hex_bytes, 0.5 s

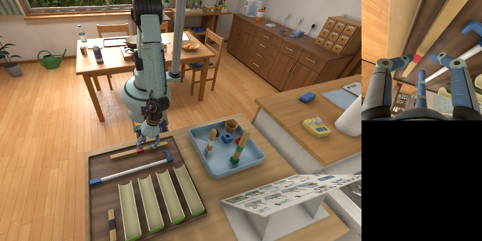R -141 711 551, -28 95 -11, 33 -1 -94, 41, tips 0 -28 147, 25 14 147, -24 14 147. Base. Camera 773, 3 70 72, 100 -5 0

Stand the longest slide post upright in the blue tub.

81E7FC89B7FA80C7D6B7C800800800800800800800800800800800800
